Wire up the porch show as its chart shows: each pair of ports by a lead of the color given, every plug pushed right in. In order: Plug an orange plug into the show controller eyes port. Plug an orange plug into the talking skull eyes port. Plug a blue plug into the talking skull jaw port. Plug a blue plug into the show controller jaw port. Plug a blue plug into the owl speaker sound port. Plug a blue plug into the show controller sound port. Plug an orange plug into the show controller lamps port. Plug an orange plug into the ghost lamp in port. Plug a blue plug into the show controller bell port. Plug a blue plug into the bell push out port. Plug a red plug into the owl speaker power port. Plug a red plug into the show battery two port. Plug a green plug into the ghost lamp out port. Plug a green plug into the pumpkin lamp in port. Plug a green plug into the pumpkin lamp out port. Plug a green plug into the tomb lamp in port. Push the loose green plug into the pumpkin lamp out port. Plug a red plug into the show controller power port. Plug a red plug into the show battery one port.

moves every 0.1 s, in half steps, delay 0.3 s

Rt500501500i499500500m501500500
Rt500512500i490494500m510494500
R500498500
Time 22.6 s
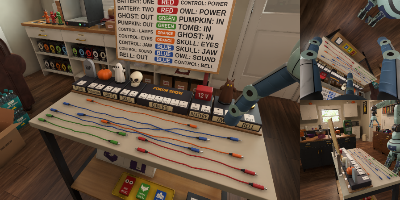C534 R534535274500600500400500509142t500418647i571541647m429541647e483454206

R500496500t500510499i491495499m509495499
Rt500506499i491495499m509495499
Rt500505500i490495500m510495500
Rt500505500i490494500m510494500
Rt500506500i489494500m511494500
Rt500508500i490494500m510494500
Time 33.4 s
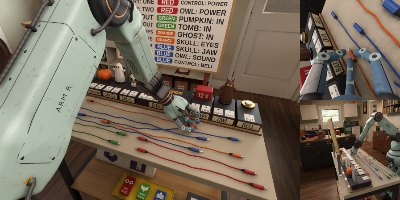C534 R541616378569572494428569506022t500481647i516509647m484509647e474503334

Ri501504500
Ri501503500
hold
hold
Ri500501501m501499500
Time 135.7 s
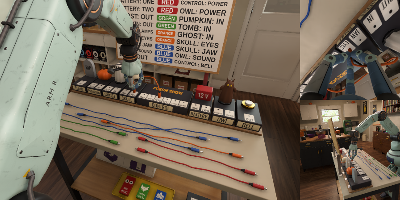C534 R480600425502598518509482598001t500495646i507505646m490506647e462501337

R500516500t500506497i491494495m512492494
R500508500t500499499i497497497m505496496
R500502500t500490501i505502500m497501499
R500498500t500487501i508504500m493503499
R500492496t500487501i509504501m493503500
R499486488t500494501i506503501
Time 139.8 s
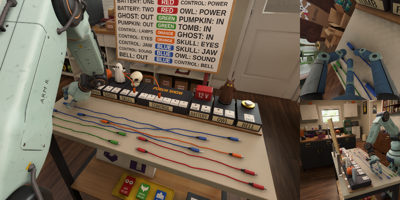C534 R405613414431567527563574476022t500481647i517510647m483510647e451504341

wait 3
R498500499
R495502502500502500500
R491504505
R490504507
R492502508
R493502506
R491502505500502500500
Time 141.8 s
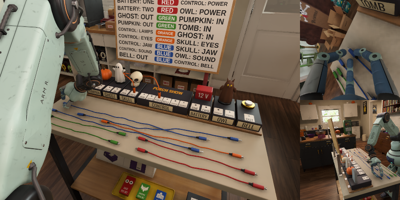C534 R400615417432567528562574474022t500481647i517510647m483510647e448507344

R499510502
R500512500
R500500500
hold
Ri501503500
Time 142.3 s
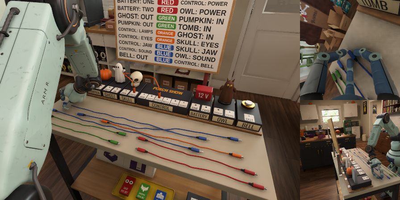C534 R399617418432567528562574475021t500481647i516508646m483509647e447508345

Ri500501500
hold
Ri500501500
Rt500502500i498500500m502499500
Rt500504499i496498498m505498498
Rt500508497i490495496m511494495
Rt500511495i486492493m515492492
Rm511494494
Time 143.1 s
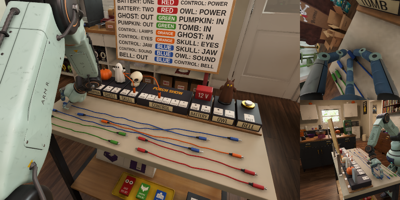C534 R399617418432567528562574475019t500482646i515509646m485509647e447508345

R500504500t500508496i486493492m514494492
R500506500t500503499i488496494m511496494
R500506500t500502499i489497494m511497494
R500506500t500495502i497502499m503502499
R500506500t500493503i501505501m499504501
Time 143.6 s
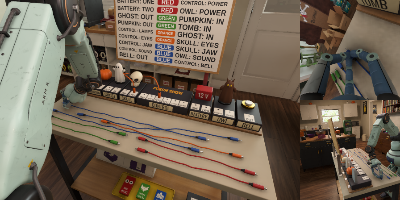C534 R399617418432567528562574475002t500493642i510502644m490502644e447509345

R500506500t500499500i494501498m506501498
Rt500509495i486496492m515496492
Rt500513493i482494489m519494489
hold
Rm518495489
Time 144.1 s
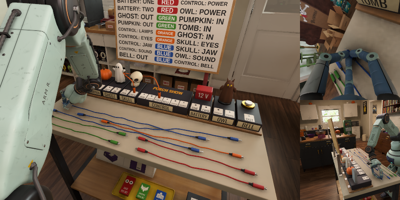C534 R399618418432567529562574475005t500489644i510501643m490501643e447509345

hold
hold
R504484500
R509464500500498496500
R512446499506488481500
R512438497511478465500
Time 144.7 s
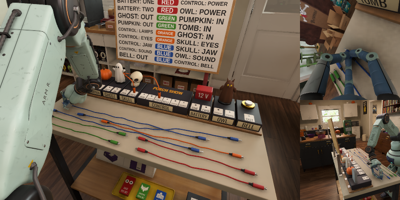C534 R399618418432567528562574475003t500493642i510500643m490501643e447509345

R514436498512474457500
R518436499513474455500
R526440496513474455500
R534448493513474455500
R544458493513474455500
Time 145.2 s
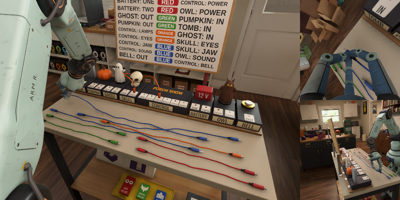C534 R403603417447581524582556492002t500493642i511501643m490501643e446499336

R552470492513476455500
R558482493513476455500
R559488489511474455500
R559494489511474455500
R559494489513474455500
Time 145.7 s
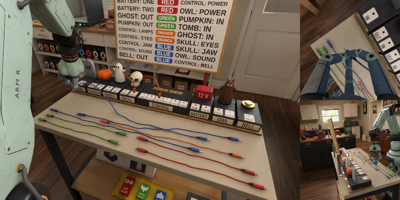C534 R415592415478594526597518518002t500493642i511501643m490501643e444490326

R560494487513474455500
R560494487513476455500
R560496487513476455500
R562496488511474455500
R562498488512474453500
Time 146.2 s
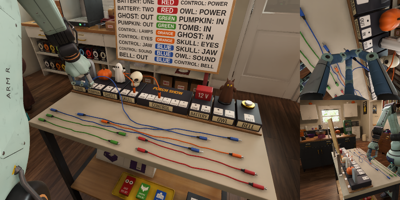C534 R433590412509593536588476541002t500493642i511501643m490501643e444485319

R562500492513476455500
R561506501513474455500
R558512512512476457500
R551522529508484471500
R544532544505492485500
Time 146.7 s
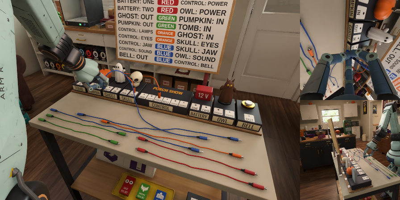C534 R450588410535579551558439554002t500493642i511501643m490501643e445483315

R536532547
R527530543
R520524535
R515518526
R507508514
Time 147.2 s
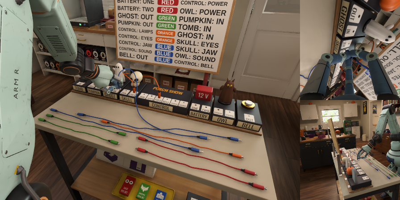C534 R463595420542569559540427556002t500493642i511501643m490501643e446488323

hold
hold
hold
hold
hold
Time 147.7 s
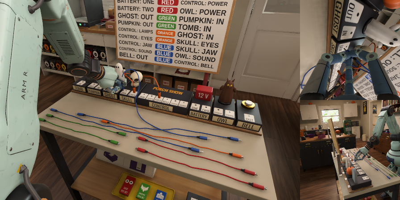C534 R465598425542569559540427556002t500493642i511501643m490501643e447492329

hold
hold
R501502503
R504502506503500503500
R506502507
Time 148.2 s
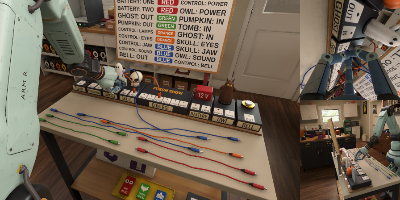C534 R465598425542568559540427556002t500493642i511501643m490501643e447492329

R506502507503500503500
R506504507502500505500
R508504508504500506500
R508504508
R506504507
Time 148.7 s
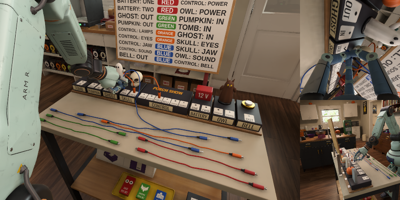C534 R466598426541568561542427554002t500493642i511501643m490501643e448492329

R506504507
R507506505
R504508502
R500506500
R498506499
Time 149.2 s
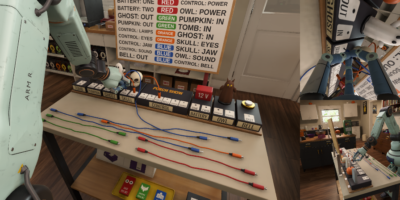C534 R468600428539568562543427553002t500493642i511501643m490501643e449493330

R498508499
R498508499
R500510500
R500512500
R500512500
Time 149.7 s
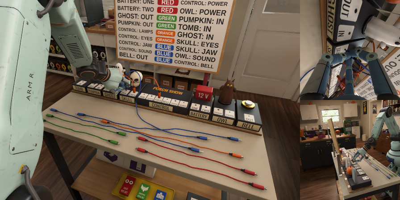C534 R468601428539568562543427553002t500494642i511501643m490502643e449494331

R499510497
R500500500500500500500
hold
hold
hold
